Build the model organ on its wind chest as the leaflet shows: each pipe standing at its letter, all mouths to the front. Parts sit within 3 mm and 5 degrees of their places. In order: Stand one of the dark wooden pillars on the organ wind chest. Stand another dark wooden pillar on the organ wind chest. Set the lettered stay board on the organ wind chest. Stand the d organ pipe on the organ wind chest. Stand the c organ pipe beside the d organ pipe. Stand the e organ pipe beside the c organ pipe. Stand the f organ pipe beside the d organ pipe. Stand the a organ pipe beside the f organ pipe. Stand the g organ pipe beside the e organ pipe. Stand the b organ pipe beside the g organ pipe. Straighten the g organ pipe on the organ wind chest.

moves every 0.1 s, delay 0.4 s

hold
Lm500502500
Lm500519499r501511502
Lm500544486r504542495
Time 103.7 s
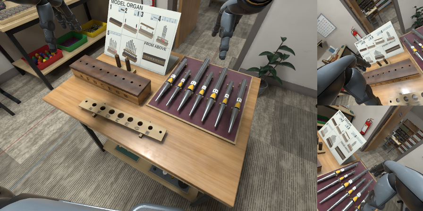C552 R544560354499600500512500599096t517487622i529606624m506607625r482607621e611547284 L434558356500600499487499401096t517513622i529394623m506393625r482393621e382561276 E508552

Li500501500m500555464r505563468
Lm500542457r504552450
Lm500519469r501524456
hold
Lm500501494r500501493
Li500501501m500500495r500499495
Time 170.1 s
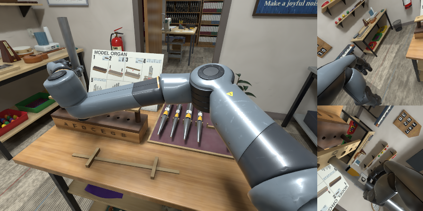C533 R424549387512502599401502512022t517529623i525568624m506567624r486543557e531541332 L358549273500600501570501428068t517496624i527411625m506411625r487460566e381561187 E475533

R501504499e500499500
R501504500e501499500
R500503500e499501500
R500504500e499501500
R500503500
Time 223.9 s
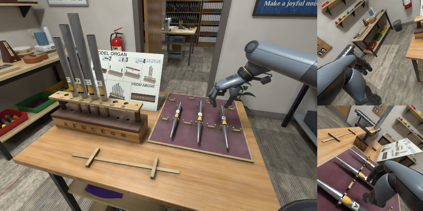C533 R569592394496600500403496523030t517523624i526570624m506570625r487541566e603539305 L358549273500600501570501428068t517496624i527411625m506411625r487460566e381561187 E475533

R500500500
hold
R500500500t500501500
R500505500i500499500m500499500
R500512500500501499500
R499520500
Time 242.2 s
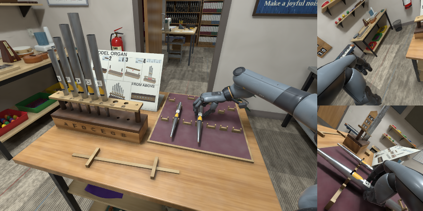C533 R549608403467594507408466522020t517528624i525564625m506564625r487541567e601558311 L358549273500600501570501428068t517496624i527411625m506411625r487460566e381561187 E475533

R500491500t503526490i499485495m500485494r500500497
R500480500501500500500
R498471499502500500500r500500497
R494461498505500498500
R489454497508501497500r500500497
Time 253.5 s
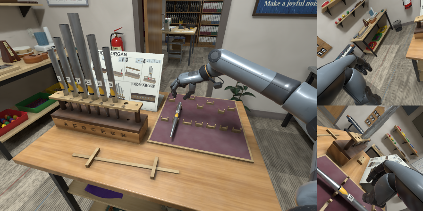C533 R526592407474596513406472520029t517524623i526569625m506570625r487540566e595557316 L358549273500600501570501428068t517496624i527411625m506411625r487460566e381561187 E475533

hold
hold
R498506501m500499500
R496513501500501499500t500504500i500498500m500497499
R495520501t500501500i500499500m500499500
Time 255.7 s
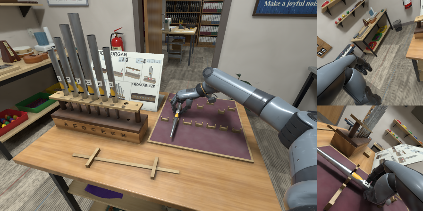C533 R523609409474596506407473523017t517530624i525564625m506563625r487540566e590566320 L358549273500600501570501428068t517496624i527411625m506411625r487460566e381561187 E475533

R501499500r500500497
R501495500i499486495m500486494r500500497
R501489500
R500477499502501500500r500500497
R499465498503501499500
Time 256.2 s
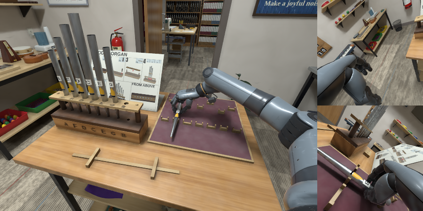C533 R523609409474596506407473523013t517532623i525561625m506562624r487540564e590566320 L358549273500600501570501428068t517496624i527411625m506411625r487460566e381561187 E475533

R497457495507500498500r500501497
R494452492512500496500
R491453487515501495500e518471483
R488454483517502495500r500501498
R486456481518502495500
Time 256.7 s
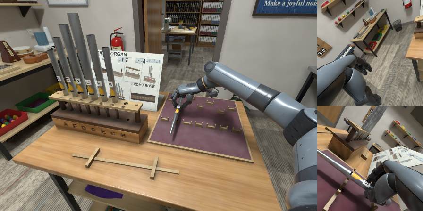C533 R523594408475596512406473522013t517532623i525561625m506561624r487541559e593560318 L358549273500600500570501428068t517496624i527411625m506411625r487460566e381561187 E475533

R485457480518502495500
R483458479517502494500
R481459478517502494500
R479460478518501494500
R478461478518501494500
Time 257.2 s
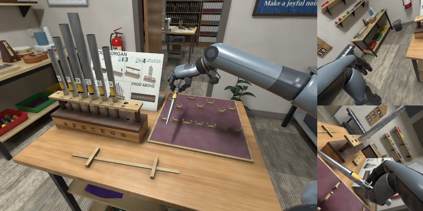C533 R518572401485590540405476518013t517532623i525561625m506561624r487542556e602545308 L358549273500600500570501428068t517496624i527411625m506411625r487460566e381561187 E475533

R477462478517501494500
R475463477517501494500
R473464476518500494500
R472465476518499494500
R470468475518499494500
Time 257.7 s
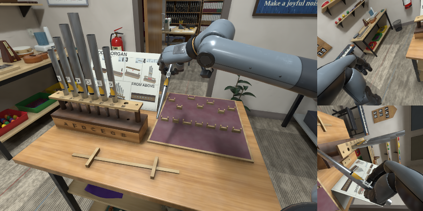C533 R506547388497570571402482513013t517532623i525561625m506561624r487542556e603539305 L358549273500600501570501428068t517496624i527411625m506411625r487460566e381561187 E475533

R467471474518499494500
R464475474518499494500e469504528
R461480473518499495500e466502527
R460489473518499495500
R460499476518499494500
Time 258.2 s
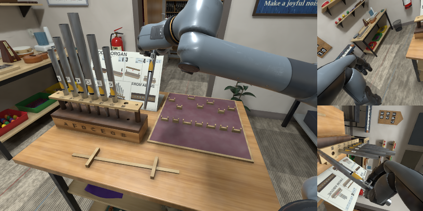C533 R492529376502545589401489508013t517532623i525561625m506561624r487542556e594543316 L358549273500600501570501428068t517496624i527411625m506411625r487460566e381561187 E475533

R467510489517500495500
R477518504515500496500
R491519518510500497500
R502515526505500498500
R506510523
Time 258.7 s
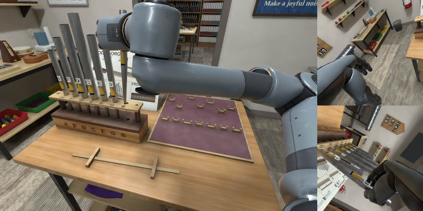C533 R470523363504509599400497505013t517532623i525561625m506561625r487542556e575546329 L358549273500600501570501428068t517496624i527411625m506411625r487460566e381561187 E475533

R505506516
R502502508
hold
hold
hold
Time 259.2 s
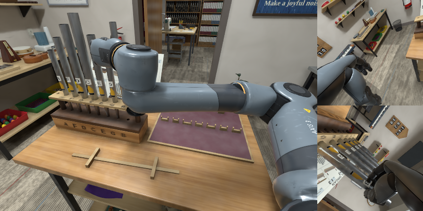C533 R468529372505499600400500505013t517532623i525561625m506561625r487542556e575551329 L358549273500600501570501428068t517496624i527411625m506411625r487460566e380561187 E475533

hold
R501504502501499501500
R501510504501498501500
R501519504500498501500
R501526504e507510498
R500531503
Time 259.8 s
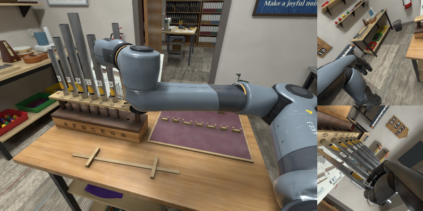C533 R469530374504499600400499504013t517532623i525561625m506561625r487542556e576552328 L358549273500600501570501428068t517496624i527411625m506411625r487460566e381561187 E475533

R500532502499500500500
R500528501
R500522501
R500511500
hold
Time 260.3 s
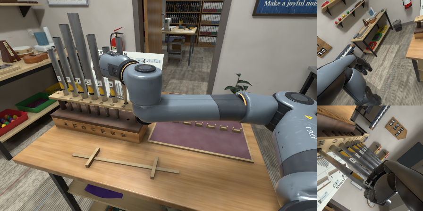C533 R469543376503499600400498502013t517532623i525561625m506561625r487542556e579559327 L358549273500600501570501428068t517496624i527411625m506411625r487460566e381561187 E475533

hold
R500500500
R500501500499500499500
R500502500
R500503501
R499505501499500499500
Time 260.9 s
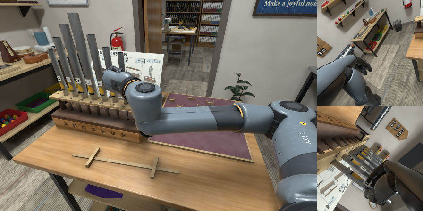C533 R469551376502500600400498502013t517532623i525561625m506561625r487542556e579562327 L358549273500600501570501428068t517496624i527411625m506411625r487460566e381561187 E475533

R499505501
R500504500
R500504500
R500505500i499485494m500487494r500501500
R500505500
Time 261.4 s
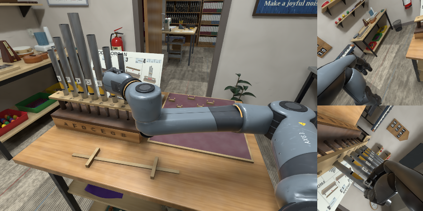C533 R468553377502502600400500502013t517532623i525561625m506561625r487542556e579562327 L358549273500600501570501428068t517496624i527411625m506411625r487460566e381561187 E475533

R500505500
R500505500
R500505500
R500504499500500499500
R500503499
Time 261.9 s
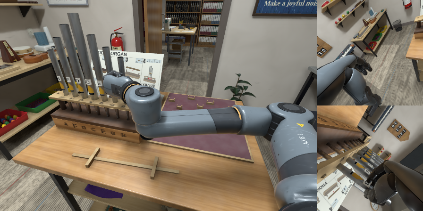C533 R468555377502502600400500502013t517532623i525561624m506561624r486543556e579563327 L358549273500600501570501428068t517496624i527411625m506411625r487460566e381561187 E475533

hold
R500501500
hold
hold
Rt502513496i499493498m500494498
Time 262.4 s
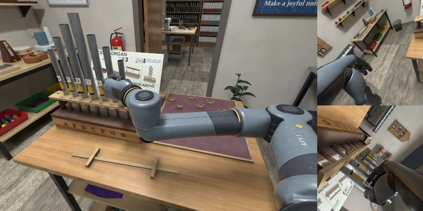C533 R468557377502502600400501502013t517532623i525561624m506561624r486543556e579564327 L358549273500600501570501428068t517496624i527411625m506411625r487460566e381561187 E475533

Rt501500500i500499500m500499500
Rt500499500i500501500m500501500
Rt500499500i500502500m500502500
Rt500499500i500502500m500502500
Rt500498500i500503500m500503500
Rt500497500i500503500
R500499500t500498500m500503500r500499502
Ri500502500r500498506
Rr500497507
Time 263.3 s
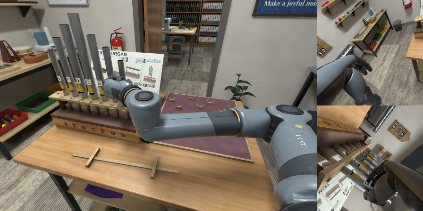C533 R468558377502502600400501502020t516528623i525565625m506565625r486543556e579564327 L358549273500600501570501428068t517496624i527411625m506411625r487460566e381561187 E475533

Rr500498506
Rr500500505
R500500499
R500500498
R500500498r500500501
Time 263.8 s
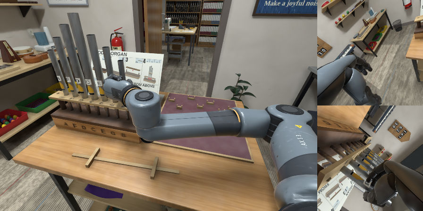C533 R468558377502502600400501502024t516527623i525567625m506567625r487540563e579564327 L358549273500600501570501428068t517496624i527411625m506411625r487460566e381561187 E475533

R500500498
R500500497
R500500496
R500500494
R499499491
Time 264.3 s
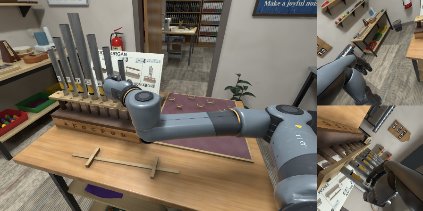C533 R468558376503502600400501502024t516527623i525567625m506567625r487540567e579565327 L358549273500600501570501428068t517496624i527411625m506411625r487460566e381561187 E475533

R499499486e499496501
R499499480
R499499474
R499499470
R499500473
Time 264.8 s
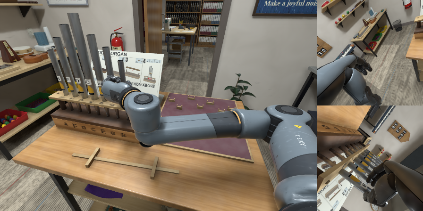C533 R468558372502502600400501502024t516527623i525567625m506567625r487540567e579564327 L358549273500600501570501428068t517496624i527411625m506411625r487460566e381561187 E475533

R499500481
R500499489
hold
R500500499
hold
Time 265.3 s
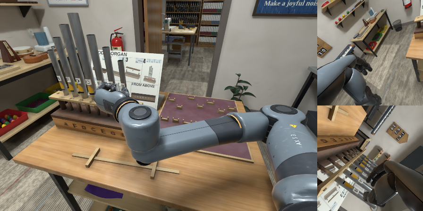C533 R467557358502502600400501502024t516527623i525567625m506567625r487540567e576565328 L358549273500600501570501428068t517496624i527411625m506411625r487460566e381561187 E475533

hold
R500492504500496501500t500494501i501505500m500506500
R499483510500492500500
R498473516500487500500
R496464520500483500500i500502500
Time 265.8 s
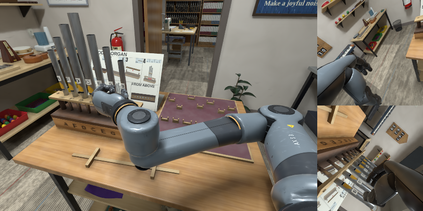C533 R467557357502502600400501502024t516527623i525567625m506567625r487540567e576566328 L358549273500600501570501428068t517496624i527411625m506411625r487460566e381561187 E475533

R494462522499481500500
R492464522499482501500
R492474520499486501500
R494485516499490501500
R496493509500494501500
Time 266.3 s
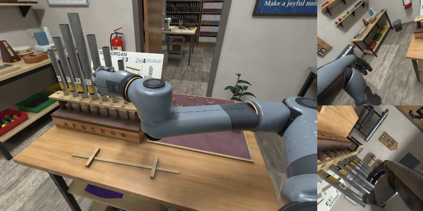C533 R464542365477502597403501477036t516521624i526573625m506573625r487540567e586555323 L358549273500600501570501428068t517496624i527411625m506411625r487460566e381561187 E475533

hold
hold
hold
hold
R499500503
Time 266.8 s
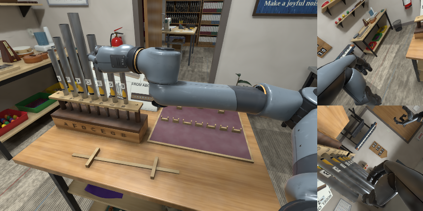C533 R461534372462503592408499462036t516521624i526573625m506573625r487540567e587551323 L358549273500600501570501428068t517496624i527411625m506411625r487460566e381561187 E475533

R497500507500500499500
R495500512
R494500515500501499500
R494500514
R495501512
R497500509
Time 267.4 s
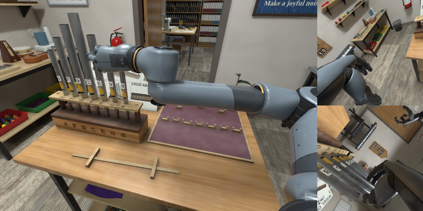C533 R459534376462503592408500462036t516521624i526573625m506573625r487540567e585551324 L358549273500600501570501428068t517496624i527411625m506411625r487460566e381561187 E475533

R498500506
hold
hold
hold
Rt501507500i499494500m500494500
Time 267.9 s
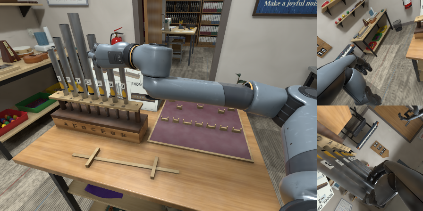C533 R457534381463503593407500463036t516521624i526573625m506573625r487540567e581551326 L358549273500600501570501428068t517496624i527411625m506411625r487460566e381561187 E475533

hold
Rt500507500i499494500m500494500
Rt500505500i499494500m500494500
Rt500505500i499494500m500494500
Rt500501499i499494499m500494499
Rt500506498i500497499m500498498
Rt501514496i500495498m500495497r500500498
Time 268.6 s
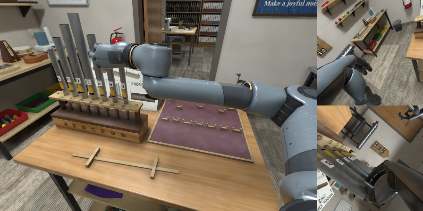C533 R457534381463503593407500463022t517528624i525567625m506567625r487540567e581551326 L358549273500600501570501428068t517496624i527411625m506411625r487460566e381561187 E475533

Rt502522493i499492497m500493496r500500497
Rt502522493i499490497m500491497
Rr500500497
R500499500t502520494r500500497
R500498499m500491496
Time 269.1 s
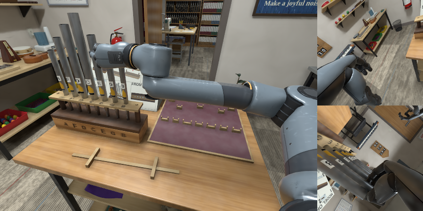C533 R457534381463503593407500463018t517529624i525564625m506563624r487540566e581552326 L358549273500600501570501428068t517496624i527411625m506411625r487460566e381561187 E475533

R501498498501500500500r500500497
R501499497
R501500497502499501500
R501500497t503520494r500501497
R501500498
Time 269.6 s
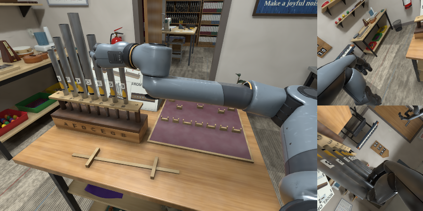C533 R457534381463503593407500463017t516530623i525564625m506564625r487540561e581551326 L358549273500600501570501428068t517496624i527411625m506411625r487460566e381561187 E475533

R501500499
R500501499
Rr500501499e500499500
hold
hold
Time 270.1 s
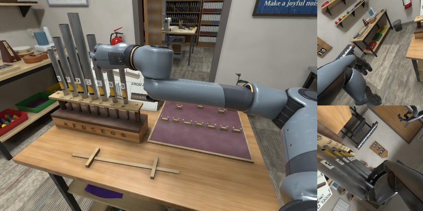C533 R458534379462501592408500462017t517530624i525564625m506564624r487541557e582553325 L358549273500600501570501428068t517496624i527411625m506411625r487460566e381561187 E475533

hold
Rt501510497i500495498m500495498
Rt501500500i500499500m500499500
Rt500499500i500501500m500501500
Rt500499500i500502500m500502500
Rt500499500i500502500m500503500
Rt500498500i500503500m500503500
Rt500492500i501507500m500508500r500499504
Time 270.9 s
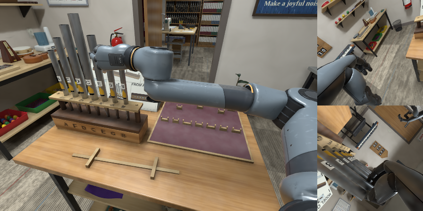C533 R457535379462501592408500462022t517528624i525566625m506566625r486542556e582553326 L358549273500600501570501428068t517496624i527411625m506411625r487460566e381561187 E475533

Rt500493500m500506500r500499505
Rr500499505
Rr500499506
Rr500499505
Rr500499504
hold
Rr500500501
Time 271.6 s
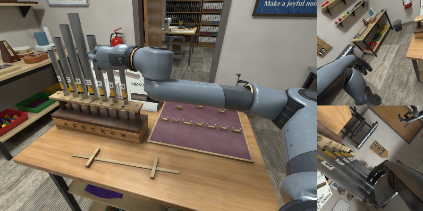C533 R457535379462501592408500462036t517521624i526573625m506573625r487541561e582553326 L358549273500600501570501428068t517496624i527411625m506411625r487460566e381561187 E475533

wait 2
R501500498
R502500496
R503500494
R503499492
R504499488
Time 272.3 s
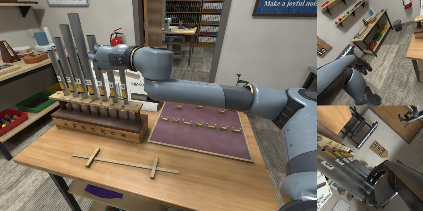C533 R458535379462501592408500462036t517520624i526573625m506573625r487540566e582553325 L358549273500600501570501428068t517496624i527411625m506411625r487460566e381561187 E475533

R506500484
R508498474
R508494464499500501500
R505488456
R502484454e506481493
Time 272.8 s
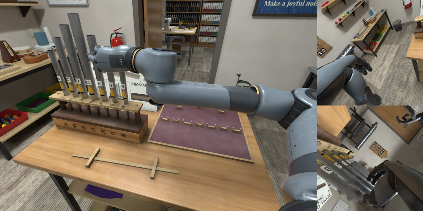C533 R460535372462501592408501462036t517520624i526573625m506573625r487540566e586552323 L358549273500600501570501428068t517496624i527411625m506411625r487460566e381561187 E475533

R499485463501500499500e500484497
R498488476e497490500
R499494489
R500498497
hold
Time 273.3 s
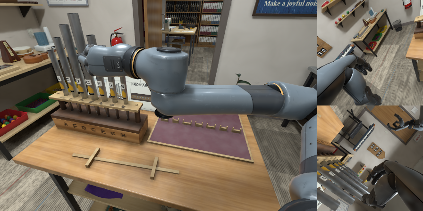C533 R462529352462501592408500462036t517520624i526573625m506573625r487540566e590546320 L358549273500600501570501428068t517496624i527411625m506411625r487460566e381561187 E475533

R500500500
hold
hold
hold
hold
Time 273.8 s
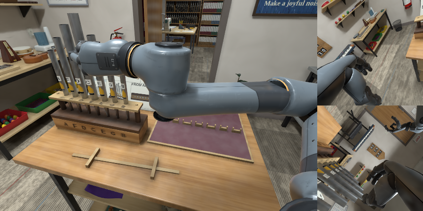C533 R462527349462501592408501462036t517520624i526573625m506573625r487540566e589544320 L358549273500600501570501428068t517496624i527411625m506411625r487460566e381561187 E475533

hold
hold
hold
hold
hold
